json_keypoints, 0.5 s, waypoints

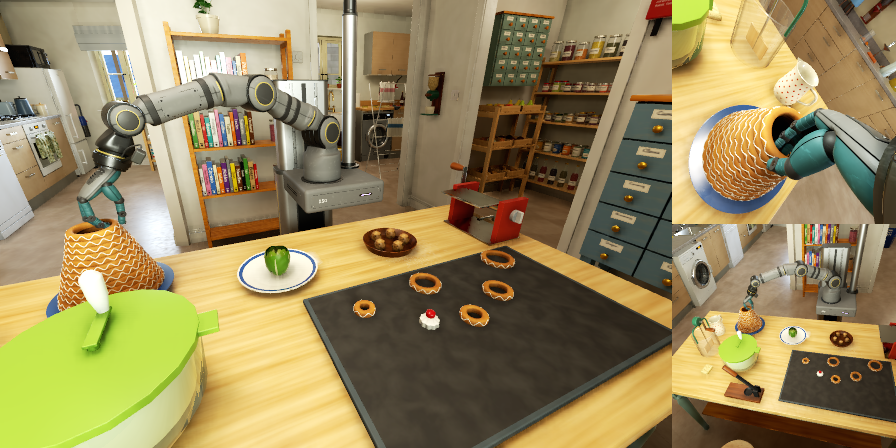R 300 -567 176, -3 18 -98, 26 -95 -18, 15, tips 12 26 105, 18 53 105, 3 54 105. Base. Camera 1023 -360 433, -84 36 -41, 39 92 -1
{"arm": {"points": [303.6, -588.5, 293.6, 295.5, -550.6, 178.7, 304.3, -583.5, 172.5], "thumb": [12.4, 26.3, 104.8], "index": [17.8, 53.1, 104.8], "middle": [3.2, 53.8, 104.9]}, "base": [0.0, 0.0, 0.000]}

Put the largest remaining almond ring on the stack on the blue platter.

{"arm": {"points": [303.6, -588.6, 293.7, 294.7, -547.8, 179.4, 305.2, -586.6, 172.0], "thumb": [12.4, 21.7, 103.8], "index": [17.7, 56.0, 104.8], "middle": [3.2, 55.7, 104.9]}, "base": [0.0, -0.3, 0.000]}
